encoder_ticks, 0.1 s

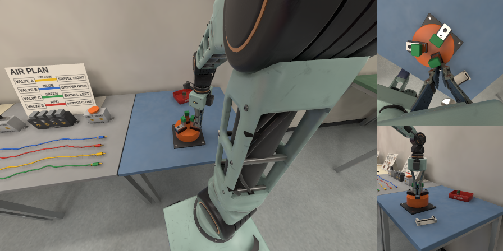R joints -13 3 -27 121 2 57 -56, 383 -80 944, 0 0 -100, 66 -75 0, 8. Torso joints 255. Base. Camera -5 109 1391, 64 -22 -74, -33 -94 0
1898,2082,1743,3421,2068,2694,1412,8,255,0,0,2048

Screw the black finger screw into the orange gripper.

1892,2081,1738,3421,2068,2693,1703,0,255,0,0,2048
